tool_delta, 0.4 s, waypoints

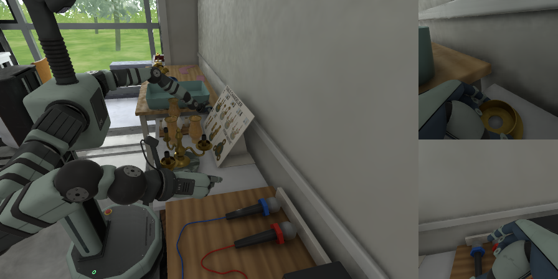R -9 360 376, 25 57 79, 96 -1 -29, 47, tips 12 -1 104, 12 79 105, 5 37 62, -9 34 55. L 53 630 1253, 71 69 -14, -19 1 -98, 37, tips 13 -5 105, 13 -72 106, 5 -37 60, -8 -34 53. Base. Camera 648, 1 55 83, 100 -1 0

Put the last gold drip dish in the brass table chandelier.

R500500500500500500501t500499500i500500500m500500500r500500499 L516500485500500500485t501485499i501515499m500500495r500500498 B500500500
